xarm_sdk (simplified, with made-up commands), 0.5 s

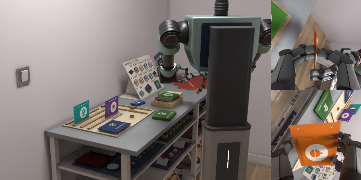R 588 -15 166, 4 70 -71, -23 70 68, 115, tips 0 -67 146, 12 64 147, -12 64 147. L 639 23 204, 20 -73 -65, -6 -67 74, 1, tips 0 10 129, 12 -8 130, -12 -8 130. Base. Camera -1579 542 741, 96 -8 -26, -9 -100 0
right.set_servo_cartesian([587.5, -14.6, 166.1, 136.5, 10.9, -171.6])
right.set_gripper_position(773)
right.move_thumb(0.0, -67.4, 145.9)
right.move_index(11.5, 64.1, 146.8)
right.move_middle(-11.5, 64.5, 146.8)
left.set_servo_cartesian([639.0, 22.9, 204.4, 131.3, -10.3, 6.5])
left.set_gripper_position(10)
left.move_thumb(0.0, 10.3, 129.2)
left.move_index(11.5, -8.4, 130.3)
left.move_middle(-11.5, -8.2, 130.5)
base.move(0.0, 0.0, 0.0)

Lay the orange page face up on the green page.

right.set_servo_cartesian([598.8, -50.0, 147.0, 142.6, 5.2, -183.1])
right.set_gripper_position(672)
right.move_thumb(0.0, -55.9, 148.1)
right.move_index(11.5, 54.3, 148.8)
right.move_middle(-11.5, 54.6, 148.8)
left.set_servo_cartesian([630.1, 54.1, 221.8, 132.3, -10.5, 6.3])
left.set_gripper_position(137)
left.move_thumb(0.0, 19.5, 129.1)
left.move_index(11.5, -17.9, 130.1)
left.move_middle(-11.5, -18.4, 130.4)
